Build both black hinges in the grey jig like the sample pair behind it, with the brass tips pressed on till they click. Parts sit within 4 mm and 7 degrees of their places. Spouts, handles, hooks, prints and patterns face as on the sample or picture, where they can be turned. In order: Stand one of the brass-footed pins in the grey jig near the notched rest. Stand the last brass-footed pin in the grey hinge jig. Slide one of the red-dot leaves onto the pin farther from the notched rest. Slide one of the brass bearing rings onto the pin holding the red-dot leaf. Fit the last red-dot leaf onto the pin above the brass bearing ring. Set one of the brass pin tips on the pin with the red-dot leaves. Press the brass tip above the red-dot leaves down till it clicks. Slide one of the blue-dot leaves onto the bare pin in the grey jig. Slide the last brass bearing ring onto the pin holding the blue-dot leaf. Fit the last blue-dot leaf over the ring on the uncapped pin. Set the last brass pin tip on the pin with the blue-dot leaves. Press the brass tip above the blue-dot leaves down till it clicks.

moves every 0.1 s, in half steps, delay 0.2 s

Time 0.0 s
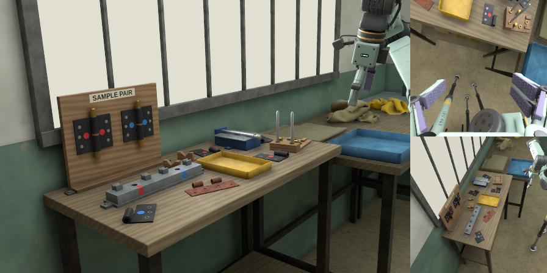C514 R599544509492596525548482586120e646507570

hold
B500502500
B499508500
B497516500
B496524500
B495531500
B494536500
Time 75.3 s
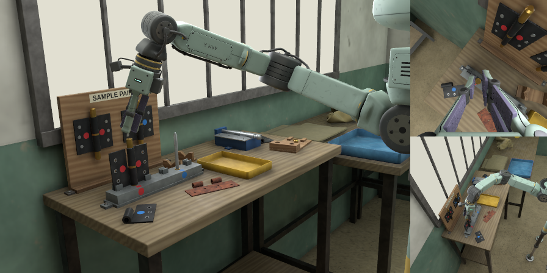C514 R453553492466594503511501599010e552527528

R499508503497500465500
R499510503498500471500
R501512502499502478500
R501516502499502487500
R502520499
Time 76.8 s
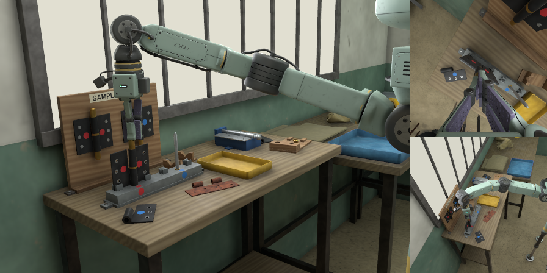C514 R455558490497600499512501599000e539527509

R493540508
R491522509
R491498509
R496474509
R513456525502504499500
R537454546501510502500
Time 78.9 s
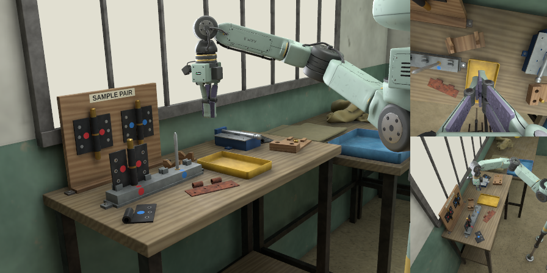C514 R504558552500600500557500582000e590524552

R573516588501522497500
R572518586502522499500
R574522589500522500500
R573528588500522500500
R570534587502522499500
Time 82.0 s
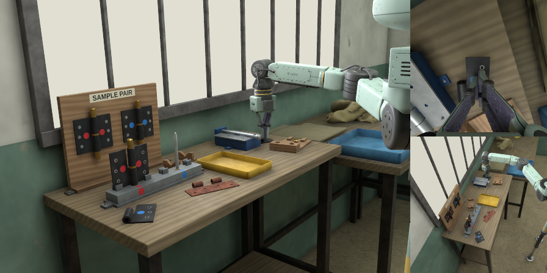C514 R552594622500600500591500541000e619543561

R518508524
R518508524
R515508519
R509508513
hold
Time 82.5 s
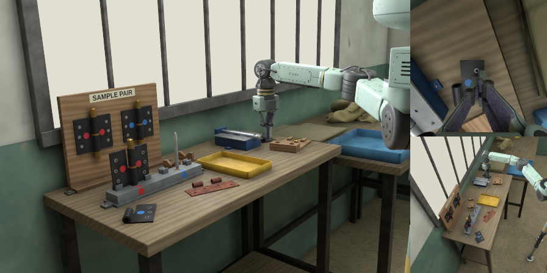C514 R556595626499600500591500541000e618543561

hold
R504508503
R504504503
R504490503
R501474502499500498534
R491460487493500492500
R481458474490500485500
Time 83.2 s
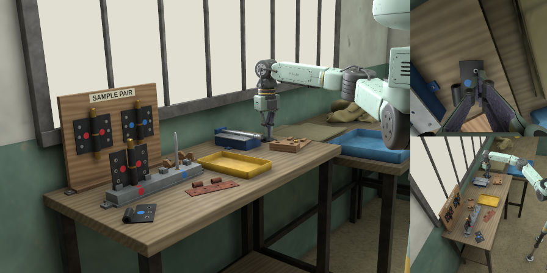C514 R557594627500600500591500541000e618543561

R475472466486500483500
R475482466485500481500
R480490472487500484500
R487492480492500489500
hold
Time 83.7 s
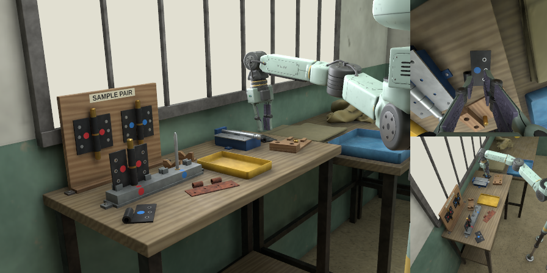C514 R552586621511599490591494541025e604539560

R498500496
hold
hold
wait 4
R490510503499498498493
R481518503
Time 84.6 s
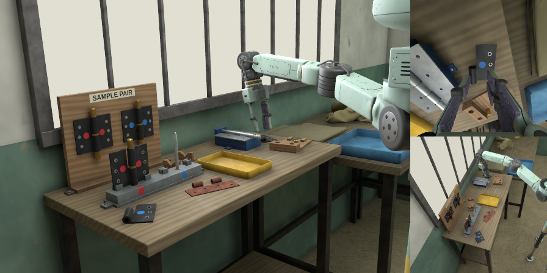C514 R550585619516598487591491541034e599538559

R479528500500498500500
R488532500500498500500
R497528499
R499522498
R501514497
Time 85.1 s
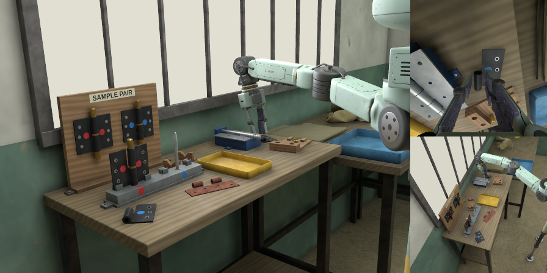C514 R547590619517598486590490543027e594541558

hold
hold
R500500500500500500473
hold
hold
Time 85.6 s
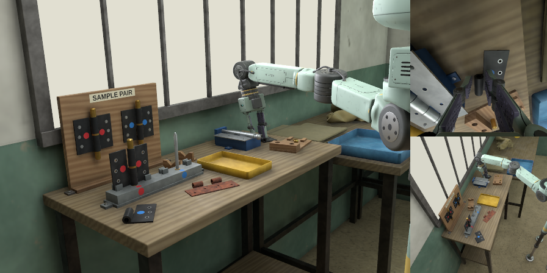C514 R547593618517598486590490543027e596542559

R500500500
hold
hold
hold
hold
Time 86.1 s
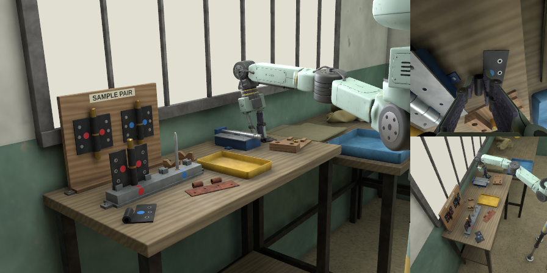C514 R547593618517598487590490543019e596542559

hold
hold
R500482500
R500464500
R500438500
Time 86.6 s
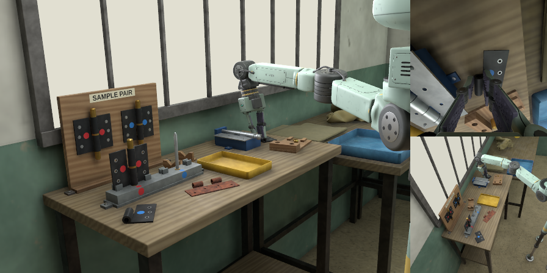C514 R547593618517598487590490543018e596542559

R497424495501500502500
R486426478508496507500
R473438460515494515500
R465446444520494519500e593476508
R456452433522494524500
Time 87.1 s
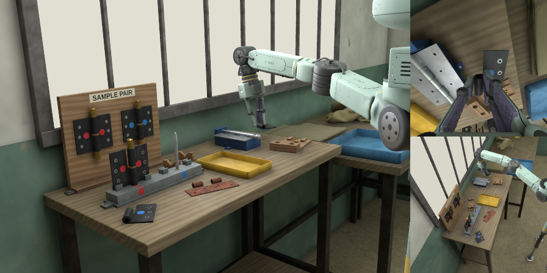C514 R546579617515598489590491543018e596535557

R451460422525492525500
R449466419526492527500
R449472419525494525500
R446474418525494525500
R446478418525492525500
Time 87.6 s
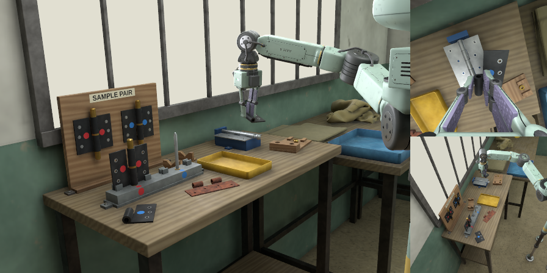C514 R534567599495599511588499548018e618529558

R445480416528492526500
R444480414528492526500
R446480413529492523500
R447480415528492521500
R445480416529494523500e477486496
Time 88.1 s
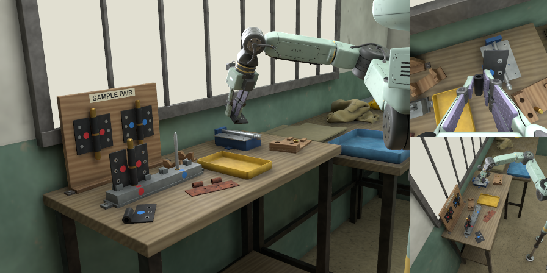C514 R520562577472590534584506554018e626526557

R448480417529494523500e460510506
R448482417528494521500e448514508
R445482416530494522500e436506503
R445482416530494522500e422510499
R447482415529494520500e416502492
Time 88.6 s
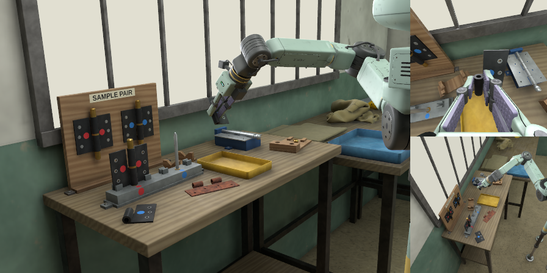C514 R506557555453570553579507561018e618525557

R448484417529496520500
R447484415532496521500
R448484414532496521500
R451490419528496519500
R459494434525498516500
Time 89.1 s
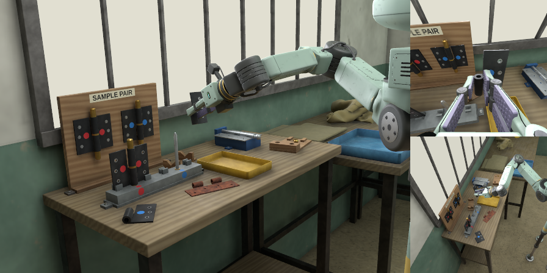C514 R492553534439543567575504566018e596522553

R471496452518498513500
R482498467511498508500
R490498482506498503500
hold
hold
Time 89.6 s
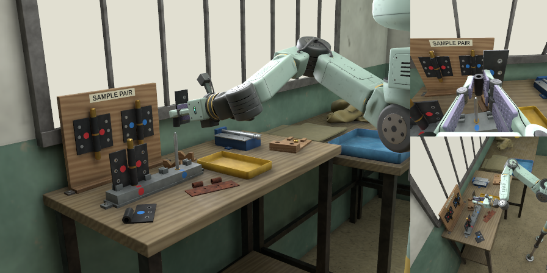C514 R482551517434521572574501568018e576519544

hold
hold
hold
R500500500501502502500
hold
hold
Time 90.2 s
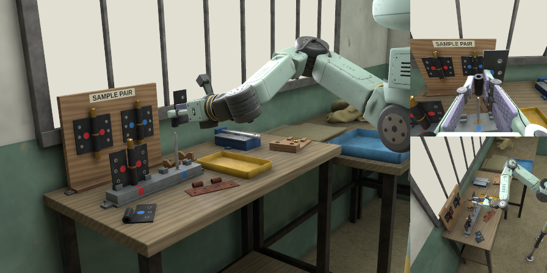C514 R482551517433519572573500568018e575519543

R500498500
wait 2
R500510500499500498500
R500522500498500496500
R500526500
R500524500
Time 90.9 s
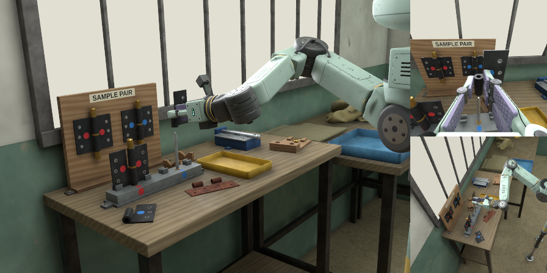C514 R482552517434519572574500567018e575519543

R500526500
R499532498
R499550498e487516501
R499566498
R500572500
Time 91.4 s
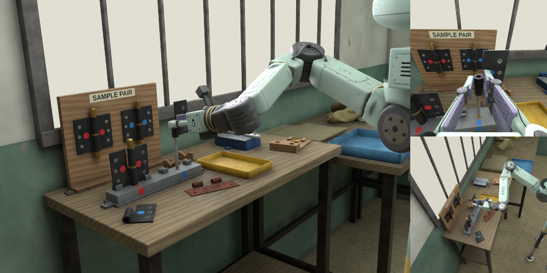C514 R481560517434521572574500567018e572523544

R500568500
R500554500e482510492
R502540499e485488485
R502528499e489490488
R500524500e491506496
